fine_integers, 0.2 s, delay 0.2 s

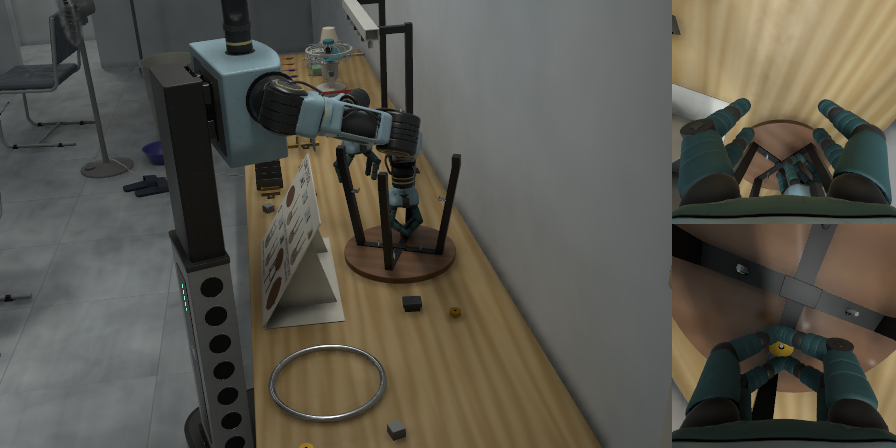R 446 -38 42, -4 -9 -100, -93 36 0, 0, tips 19 -6 125, 19 -1 121, -19 3 124, -19 -3 124. L 394 149 144, 0 0 -100, 100 9 0, 70, tips 18 43 131, 19 -43 131, -19 -43 131, -19 43 131. Base. Camera -383 -1700 1025, 32 83 -46, 92 -38 -5
44592,-3839,4248,17329,-25222,799,0,1863,-646,12470,1857,-65,12137,-1857,265,12397,-1857,-341,12420,39441,14888,14439,-21198,-23170,5,6969,1823,4321,13092,1857,-4267,13124,-1857,-4287,13118,-1857,4261,13094,0,0,0

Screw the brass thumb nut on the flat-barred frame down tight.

43605,-3253,4168,8981,-29169,378,0,1878,-617,12549,1857,-2,12339,-1857,-222,12254,-1857,191,12214,39436,14861,14439,-21200,-23167,6,7012,1825,4337,13092,1857,-4261,13109,-1857,-4320,13117,-1857,4259,13079,-16,-21,-4
